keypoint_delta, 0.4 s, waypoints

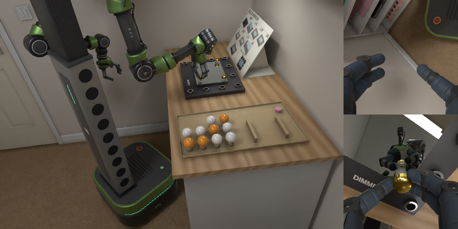R 68 709 1250, 0 100 0, 63 0 -78, 17, tips 0 -17 145, 12 17 146, -12 18 146. L -451 752 1447, 30 92 25, -70 39 -60, 46, tips 0 32 145, 12 -31 147, -12 -30 147. Base. Camera 1594, -7 61 79, 99 12 0

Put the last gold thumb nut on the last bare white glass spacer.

R498506499510499490491499512t500508497i500491497m500491497 L500500500497502497503498502t500501500i500500500m500500500 B500500500
